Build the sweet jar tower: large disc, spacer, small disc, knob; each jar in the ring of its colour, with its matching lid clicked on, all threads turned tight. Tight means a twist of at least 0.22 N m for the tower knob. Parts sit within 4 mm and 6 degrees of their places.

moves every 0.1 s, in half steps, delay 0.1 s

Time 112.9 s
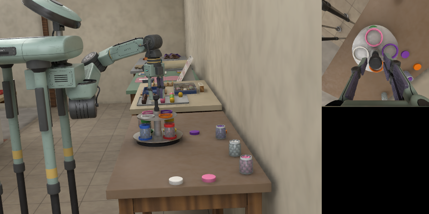C511 R491580716500600500571500571043e414543757

R500500500500394500500e502504502
R500500500500394500500e500500500
R500500500500392500500e498496498
R500500500500394500500e500498500
R500500500500394500500e502502502
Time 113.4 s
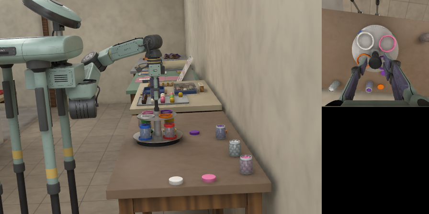C511 R491580716500600500482500598043e414543757

R500500500500392500500e502504502
R500500500500392500500e502506502
R500500500500394500500e500498498
R500500500500404500500e496492496
R500500500500424500500e498496498
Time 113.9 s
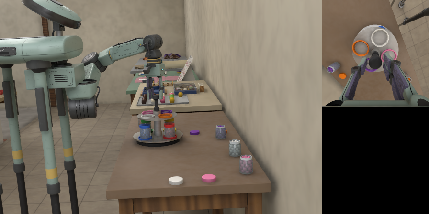C511 R491580716500600500408500540043e414543757

R500500500500452500500
R500500500500478500500
hold
R500500500
hold
R500500500500500500460
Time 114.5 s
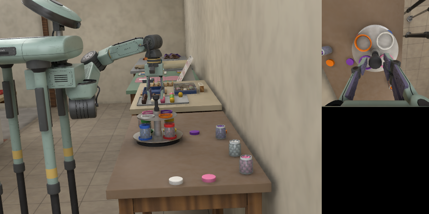C511 R491580715500600500401500512043e414542757

R500500500500500500460
R500500500500500500460
R500500500500500500463
hold
hold
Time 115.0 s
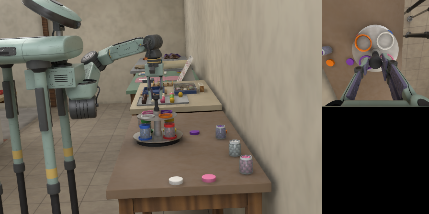C511 R491580715500600500401500511032e414542757

R500500500500524500500
R500500500500566500500
R500500500500598500500e518534514
R500500500500608500500e507512505
R500500500500608500500e502506504
